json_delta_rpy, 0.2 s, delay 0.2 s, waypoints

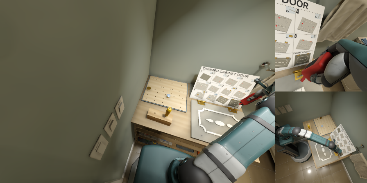R 636 -457 219, 1 17 -99, 63 -77 -13, 36, tips 15 20 124, 22 72 125, 5 71 125. Base. Camera 13 194 816, 60 18 -78, 28 -96 0

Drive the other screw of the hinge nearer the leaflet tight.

{"arm": {"position": {"x": 0.4, "y": 2.6, "z": -4.1}, "rotation": {"roll": -0.4, "pitch": -0.1, "yaw": 0.7}, "grip": 0.21, "thumb": {"thumb_x": 5.3, "thumb_y": 41.2, "thumb_z": -16.1}, "index": {"index_x": -1.9, "index_y": -25.9, "index_z": -8.3}, "middle": {"middle_x": -0.2, "middle_y": -18.4, "middle_z": -7.3}}, "base": {"forward": 0.1, "left": 0.0, "turn_left": 0.0}}
